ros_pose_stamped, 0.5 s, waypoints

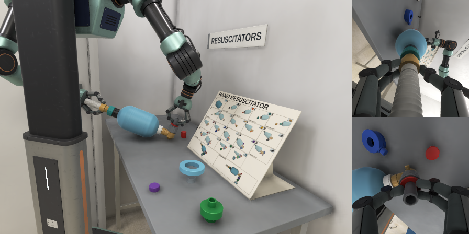R 290 -339 84, -9 31 -95, -4 -95 -31, 19, tips 0 -19 130, 12 18 130, -12 18 130. L 210 26 153, 7 -94 -33, 22 -31 93, 31, tips 0 24 144, 12 -25 146, -12 -24 146. Base. Camera -726 -608 396, 94 24 -25, 26 -96 4
right_pose: {position: {x: 0.2897, y: -0.3393, z: 0.0836}, orientation: {x: -0.986, y: 0.014, z: 0.047, w: 0.156}}
right_gripper: {position: 0.0195}
right_thumb: {thumb_x: 0.0000, thumb_y: -0.0189, thumb_z: 0.1296}
right_index: {index_x: 0.0115, index_y: 0.0179, index_z: 0.1305}
right_middle: {middle_x: -0.0115, middle_y: 0.0176, middle_z: 0.1302}
left_pose: {position: {x: 0.2097, y: 0.0264, z: 0.1528}, orientation: {x: 0.807, y: 0.109, z: -0.036, w: 0.579}}
left_gripper: {position: 0.0315}
left_thumb: {thumb_x: 0.0000, thumb_y: 0.0242, thumb_z: 0.1443}
left_index: {index_x: 0.0115, index_y: -0.0249, index_z: 0.1457}
left_middle: {middle_x: -0.0115, middle_y: -0.0240, middle_z: 0.1455}
base: {forward: 0.0000, left: 0.0000, turn_left: 0.000}

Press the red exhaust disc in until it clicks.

right_pose: {position: {x: 0.2883, y: -0.3363, z: 0.0723}, orientation: {x: -0.986, y: 0.014, z: 0.047, w: 0.156}}
right_gripper: {position: 0.0194}
right_thumb: {thumb_x: 0.0000, thumb_y: -0.0186, thumb_z: 0.1296}
right_index: {index_x: 0.0115, index_y: 0.0182, index_z: 0.1307}
right_middle: {middle_x: -0.0115, middle_y: 0.0174, middle_z: 0.1304}
left_pose: {position: {x: 0.2089, y: 0.0266, z: 0.1535}, orientation: {x: 0.805, y: 0.114, z: -0.031, w: 0.581}}
left_gripper: {position: 0.0176}
left_thumb: {thumb_x: 0.0000, thumb_y: -0.0146, thumb_z: 0.1225}
left_index: {index_x: 0.0115, index_y: 0.0083, index_z: 0.1316}
left_middle: {middle_x: -0.0115, middle_y: 0.0073, middle_z: 0.1319}
base: {forward: 0.0001, left: 0.0001, turn_left: 0.000}
